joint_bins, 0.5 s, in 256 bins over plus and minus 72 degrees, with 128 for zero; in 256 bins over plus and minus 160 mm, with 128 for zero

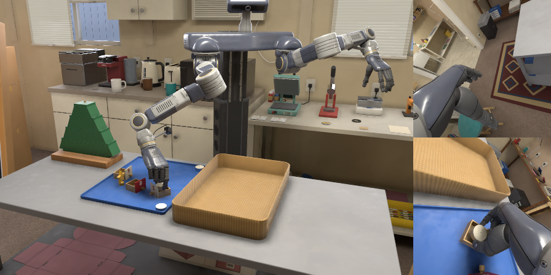R joints 18 83 117 75 -56 -79 -123, 432 -503 46, 0 0 -100, 96 28 0, 21, tips 15 21 125, 15 71 126, 7 44 66, -10 41 59, -21 40 54. L joints 4 110 79 101 -75 -106 -100, 366 472 336, 0 0 -100, -100 0 0, 96, tips 15 12 123, 21 -106 124, 4 -106 125, -13 -107 122, -28 -104 102. Torso joints 617. Base. Camera 1631 -737 629, -90 31 -32, 32 95 0

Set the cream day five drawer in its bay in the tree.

128 128 128 128 128 128 128 100 128 118 128 128 139 128 128 127 132 128 127 131 128 126 130 128 128 128 128 128 128 128 255 128 128 128 128 128 128 128 128 128 128 128 128 128 128 128 128 128 128 128
